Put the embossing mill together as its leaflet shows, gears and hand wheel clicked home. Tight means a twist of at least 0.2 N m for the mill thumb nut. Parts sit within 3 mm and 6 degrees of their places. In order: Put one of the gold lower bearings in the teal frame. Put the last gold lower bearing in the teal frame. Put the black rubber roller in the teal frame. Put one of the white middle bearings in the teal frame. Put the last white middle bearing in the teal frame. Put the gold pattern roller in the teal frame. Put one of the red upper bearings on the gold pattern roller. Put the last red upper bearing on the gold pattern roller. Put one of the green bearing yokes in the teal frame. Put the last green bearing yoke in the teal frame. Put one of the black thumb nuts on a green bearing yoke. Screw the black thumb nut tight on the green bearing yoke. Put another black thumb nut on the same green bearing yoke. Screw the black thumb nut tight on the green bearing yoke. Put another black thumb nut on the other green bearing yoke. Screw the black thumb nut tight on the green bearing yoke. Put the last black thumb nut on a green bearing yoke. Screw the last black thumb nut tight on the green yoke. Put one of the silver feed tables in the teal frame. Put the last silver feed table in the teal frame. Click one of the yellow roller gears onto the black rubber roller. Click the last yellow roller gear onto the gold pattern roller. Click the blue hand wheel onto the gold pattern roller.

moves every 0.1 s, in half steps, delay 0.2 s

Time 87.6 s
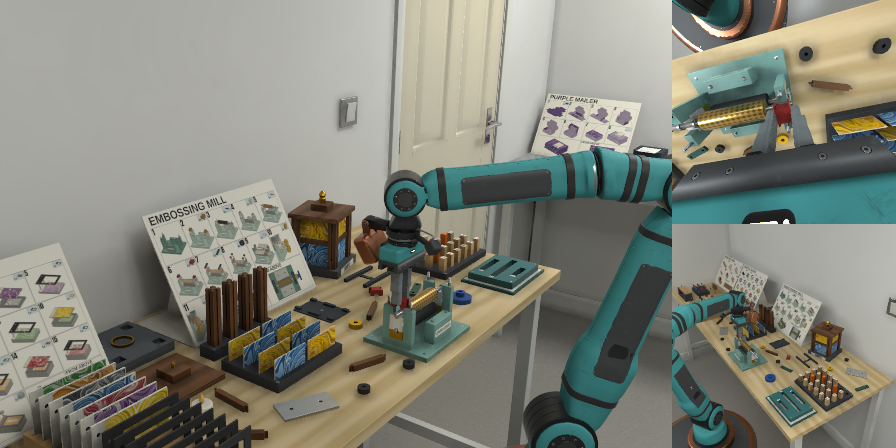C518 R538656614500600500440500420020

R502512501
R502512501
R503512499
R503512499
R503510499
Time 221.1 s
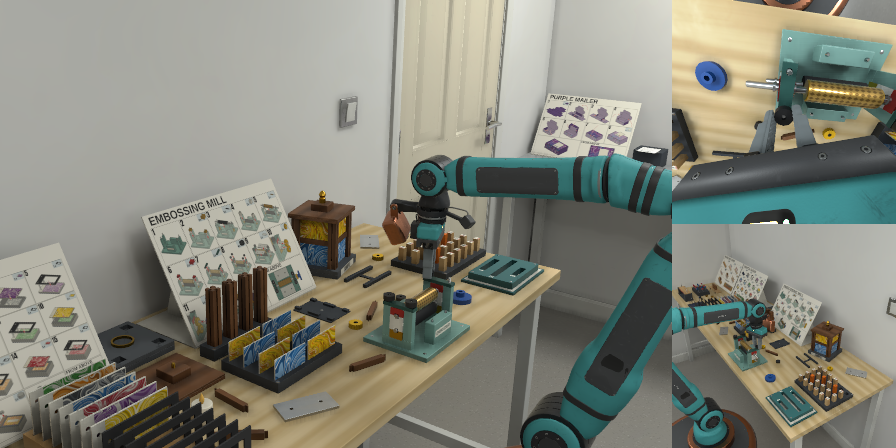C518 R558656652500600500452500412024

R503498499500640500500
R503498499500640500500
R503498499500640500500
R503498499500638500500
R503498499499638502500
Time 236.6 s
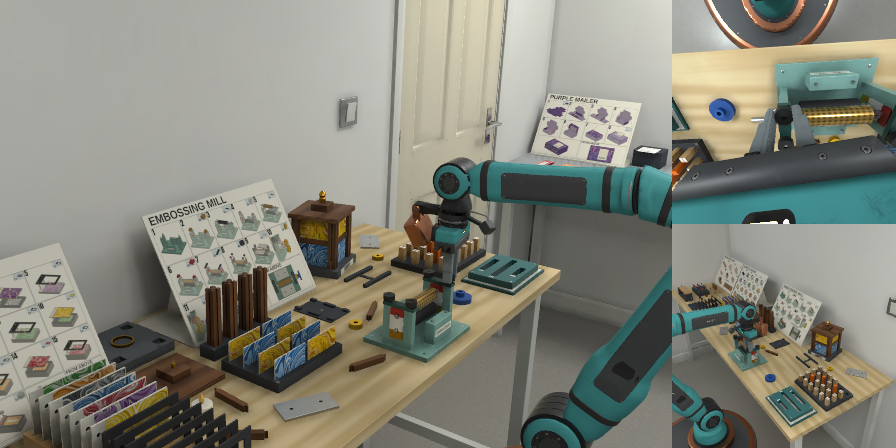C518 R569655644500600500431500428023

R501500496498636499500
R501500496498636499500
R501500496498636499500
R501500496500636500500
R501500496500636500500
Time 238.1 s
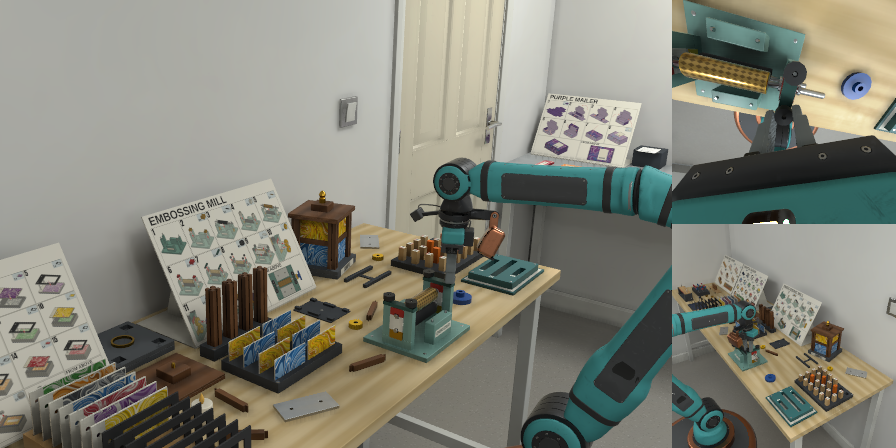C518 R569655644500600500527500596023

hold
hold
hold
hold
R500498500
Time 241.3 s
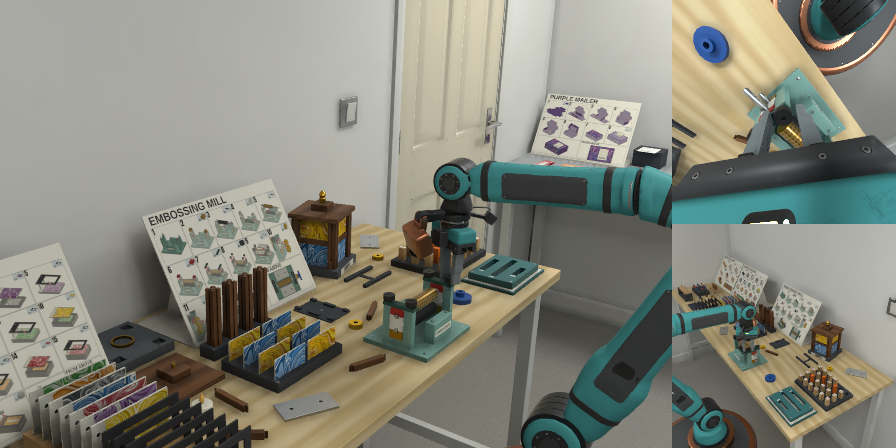C518 R569656643500600500556500417033

R502498501500496500466
hold
hold
R503498499
hold
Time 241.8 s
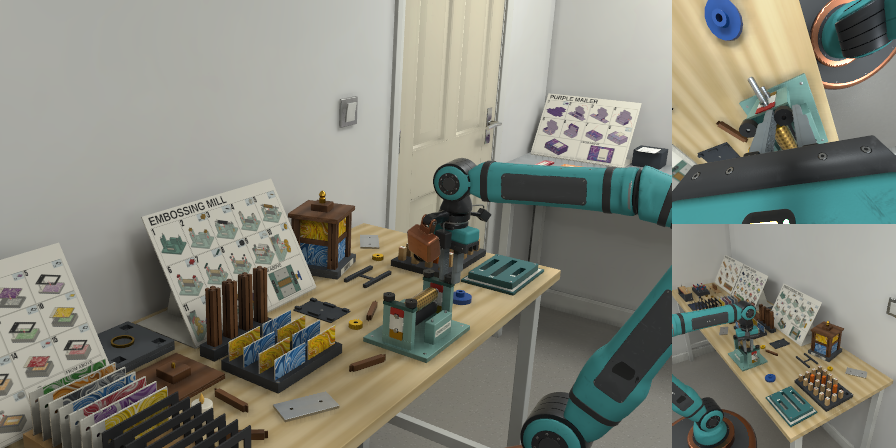C518 R569656644500600500567500426024

hold
R503498499500546500500
R503498499500592500500
R503498499500628500500
R503498499500640500500
R503498499500644500500
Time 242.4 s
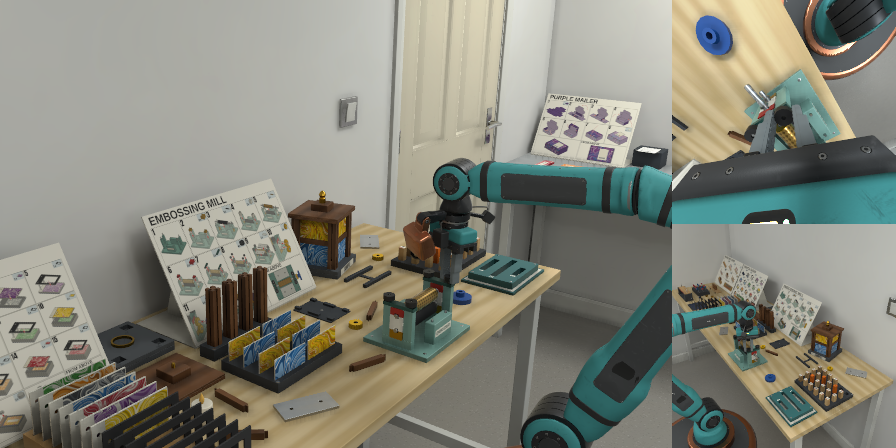C518 R569656644500600500533500406024

R503498499500646500500
R503498499500646500500
R503498499500646500500
R503498499500646500500
R501498498498646499500
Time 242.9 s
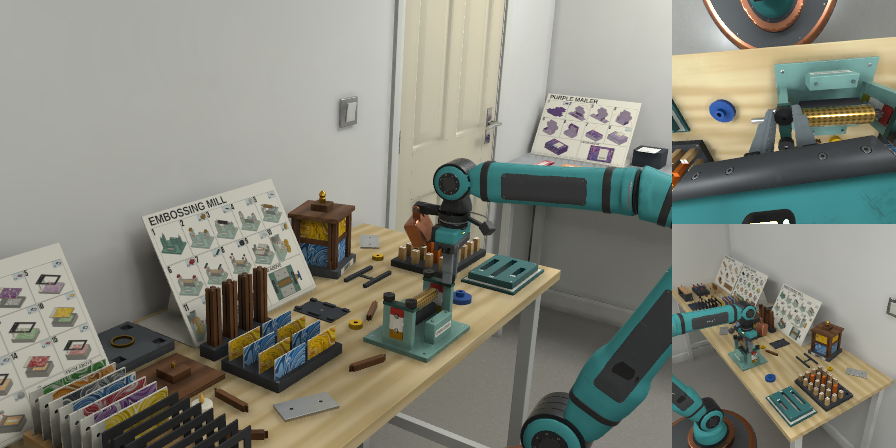C518 R569656644500600500436500423024

R501498496498646499500
R501498496498646499500
R501498496500644500500
R501498498498644499500
R501498498498646499500
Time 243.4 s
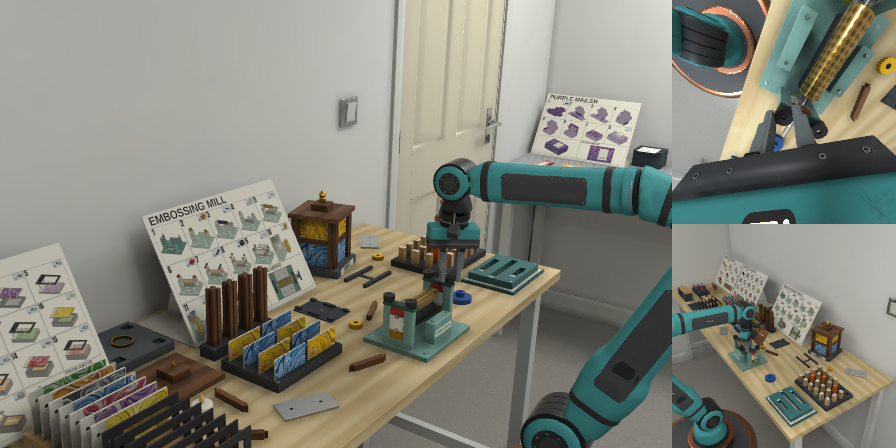C518 R569656644500600500401500516023

R503498499498646499500
R503498499498644499500
R503498499498644499500
R503498499498644499500
R503498499498638499500
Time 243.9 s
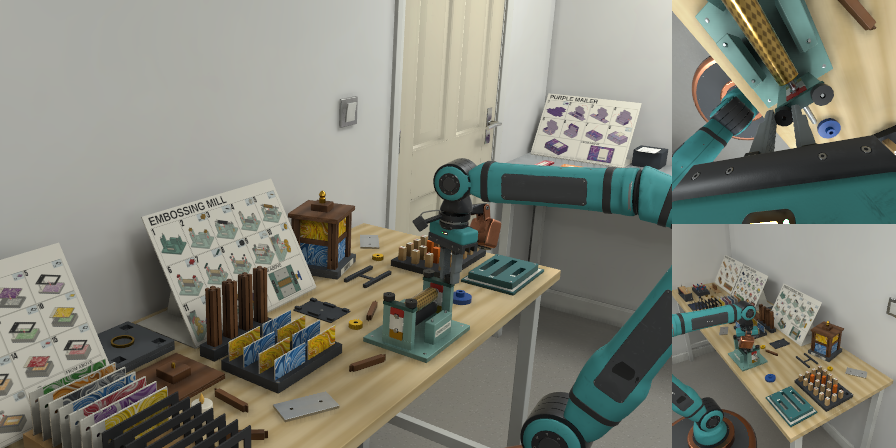C518 R569656644499600500464500593023

R503498499498604499500
R503498499498564499510
hold
hold
hold
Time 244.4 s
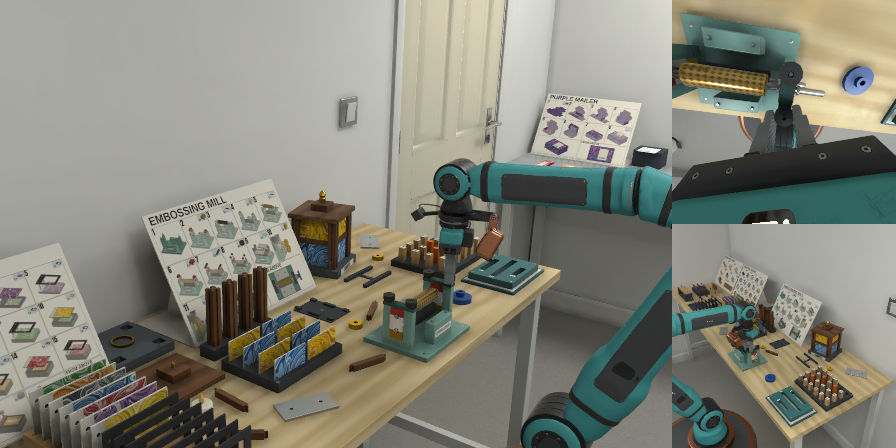C518 R569656644500600500530500595033

hold
R500498500500500500500
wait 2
R501500498500456500500
R501500498500414500500
R500500500500380500500
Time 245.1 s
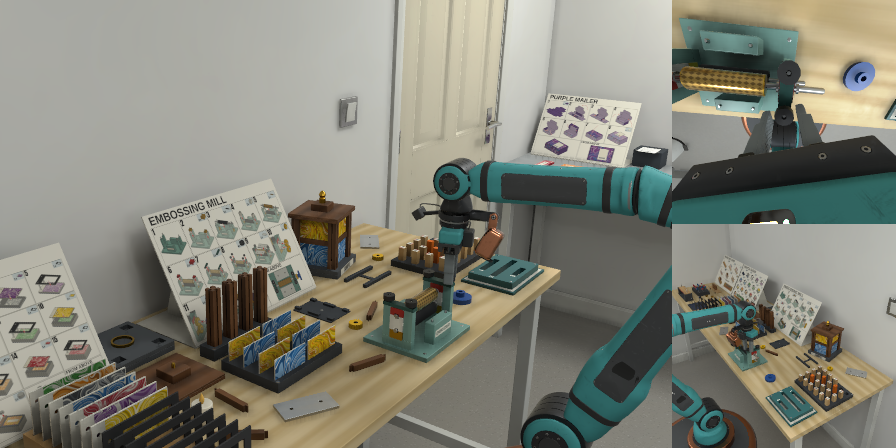C518 R569656643500600500527500596033

R500498500500368500500
R500498500502364501500
R500498500502364501500
R503498499502364501500
R502500501500364500500
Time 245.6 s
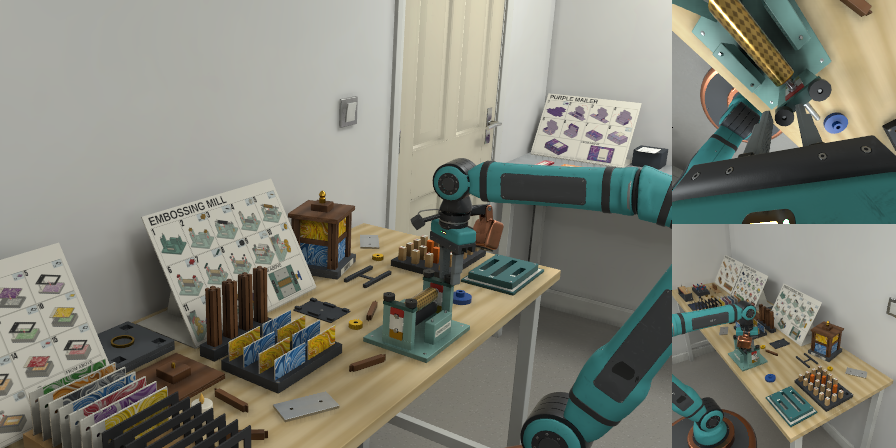C518 R569656643500600500433500574033

R502500501500364500500
R500500500500364500500
R501498498499364502500
R501498498499364502500
R502498501499364502500
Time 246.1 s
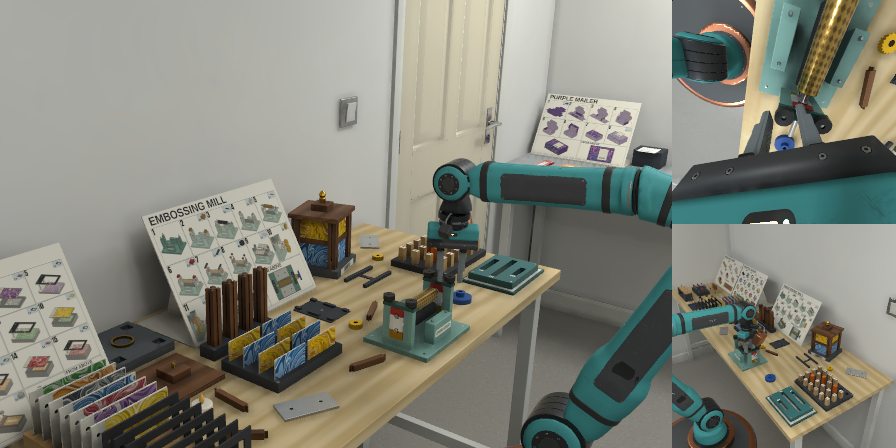C518 R569656643500600500400500495033

R502498501502362501500
R500498500502362501500
R500498500500364500500
R500500500500364500500
R502500501500364500500
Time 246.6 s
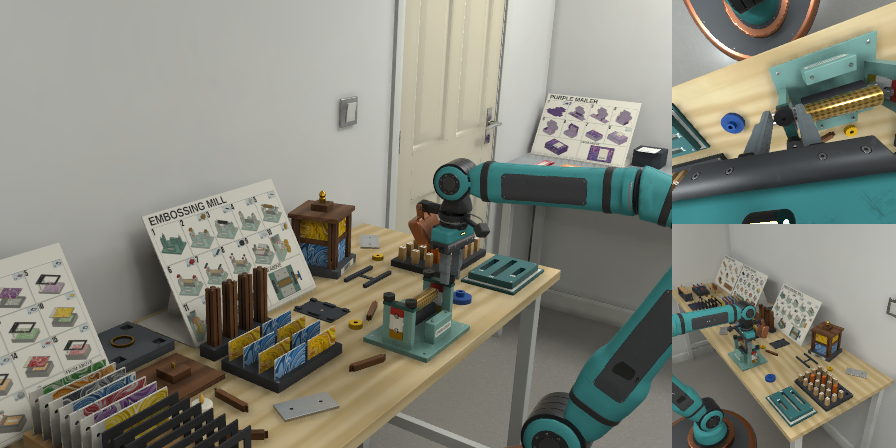C518 R569656643500600500449500414033

R503498499499364502500
R503498499499364502500
R500498500500364500500
R500500500500364500500
R500498500500364500500
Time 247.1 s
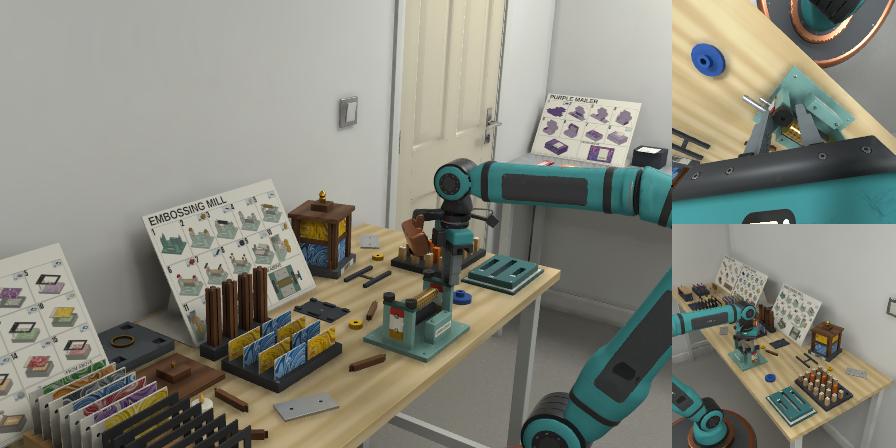C518 R569656643499600500543500410033

R500498500500370500500
R500498500500406500500
hold
hold
R502500501500496500467
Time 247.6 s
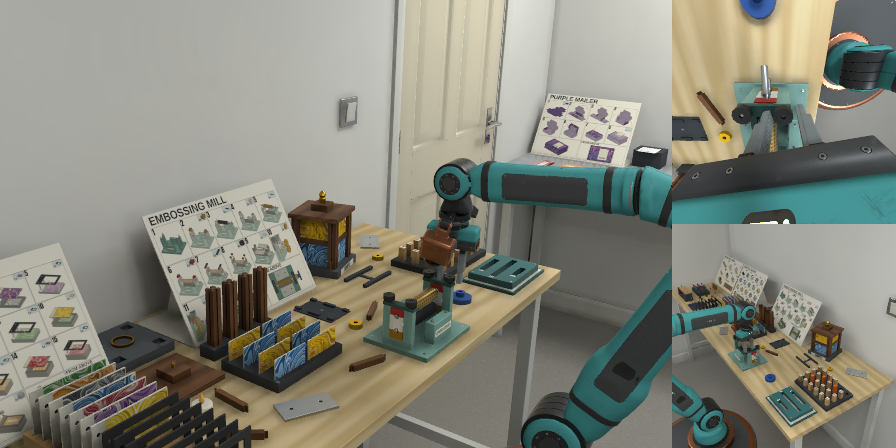C518 R569656643499600500595500467033

hold
hold
hold
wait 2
R502498501500542500500
R502500501500586500500
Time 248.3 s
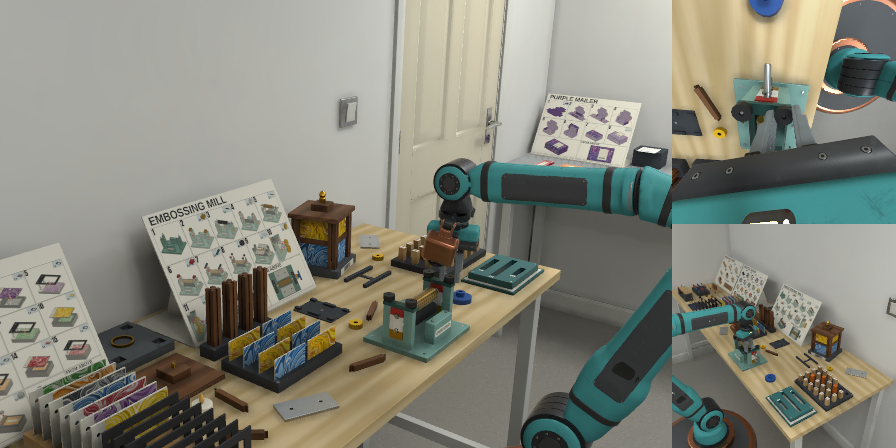C518 R569656643499600500595501468023

R502500501498620499500
R503500499498632499500
R503500499498636499500
R503500499498636499500
R503500499498636499500
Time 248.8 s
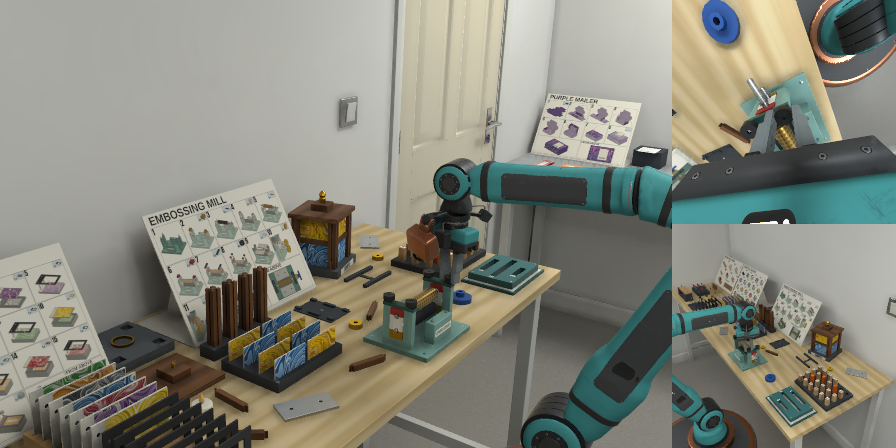C518 R569656644499600500548500412023

R503500499498636499500
R503500499498636499500
R503500499498636499500
R503500499498636499500
R503500497498638499500
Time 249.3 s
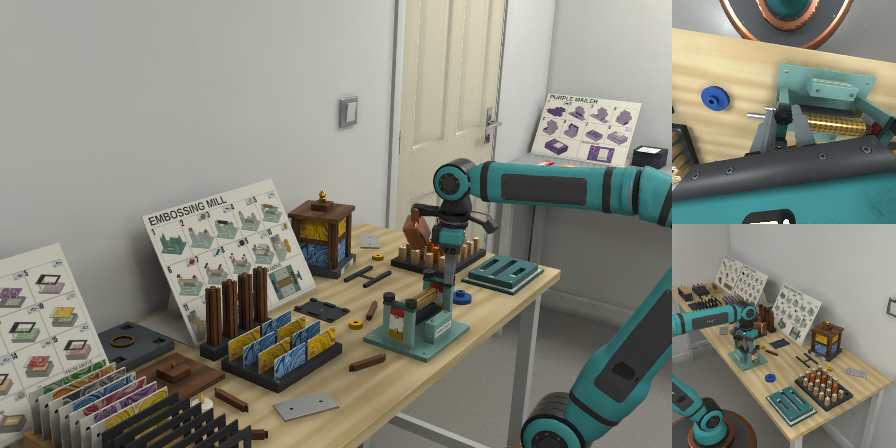C518 R569656644500600500455500411023

R503500497498638499500
R501500496498636499500
R501500496498636499500
R501500496498636499500
R501500496498636499500
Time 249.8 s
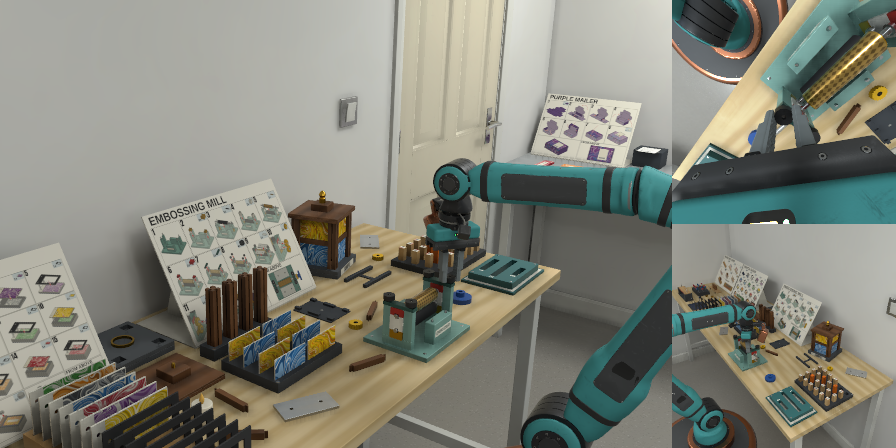C518 R569656644500600500400500497023

R501500496498636499500
R501500496498638499500
R501500498498638499500
R501500498498636499500
R501500498498636499500
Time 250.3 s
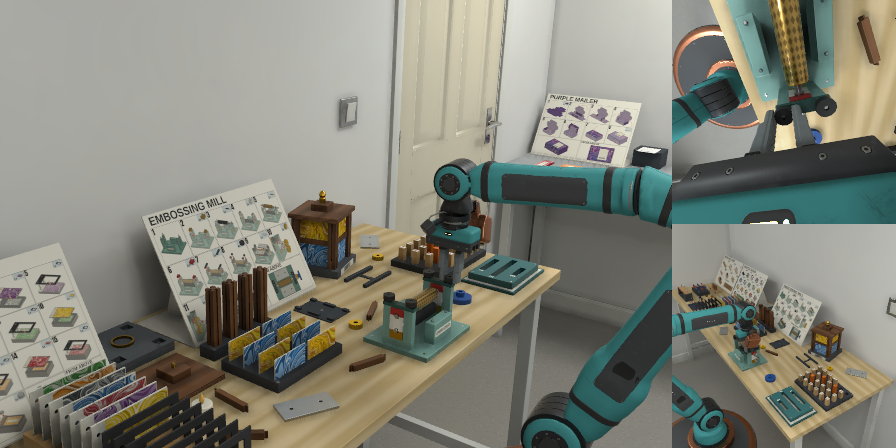C518 R569656644500600500434499575023

R499500497498636499500
R499500497498630499500
R499500497497598501500
R501500498497560501510
R501500498497528501500
